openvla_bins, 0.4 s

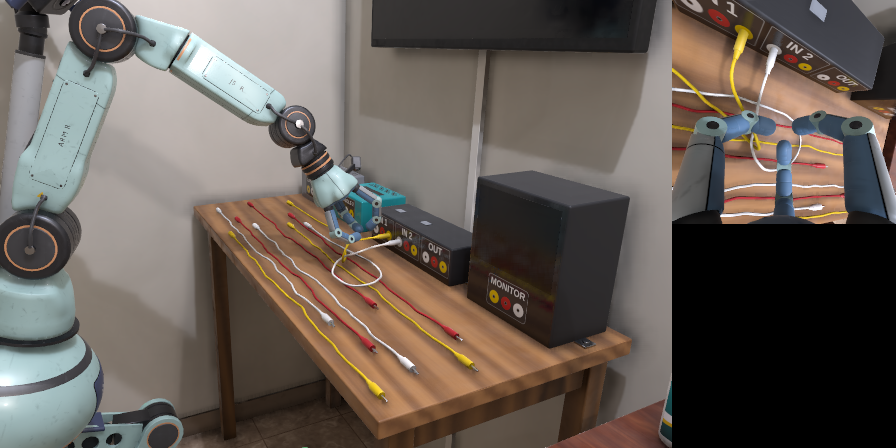R 55 19 1094, 55 79 26, 27 12 -95, 22, tips 0 -19 133, 16 9 133, -17 10 133. Base. Camera 436, 1 -95 -31

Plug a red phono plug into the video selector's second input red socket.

127 151 77 116 209 167 39 128 128 128 128 128 128 128 128 128 128 128 128
